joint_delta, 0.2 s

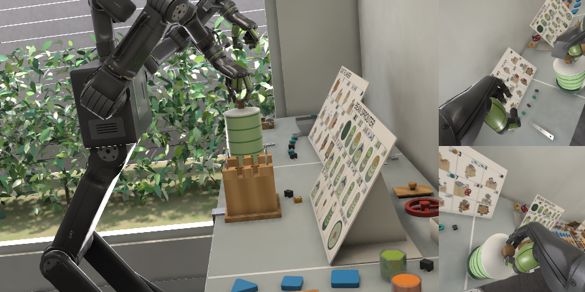R joints 138 1 -116 106 102 -80 124, 412 14 254, 0 0 -100, 86 -52 0, 22, tips 14 27 124, 24 64 125, 5 64 124, -10 42 56, -22 42 51. L joints 121 64 -84 104 104 -83 15, 442 259 376, -1 0 -100, -86 50 1, 14, tips 17 -27 106, 17 -67 107, 7 -43 74, -10 -40 66, -21 -39 59. Torso joints 446. Base. Camera 488 -1761 583, -9 96 -26, 99 6 -13

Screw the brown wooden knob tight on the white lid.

R456472524443534402594485t504528489i497484495m500487494r500500500l501499501 L501499500499500500501501t501501499i500500500m500500500r500500500l500500500 B500500500
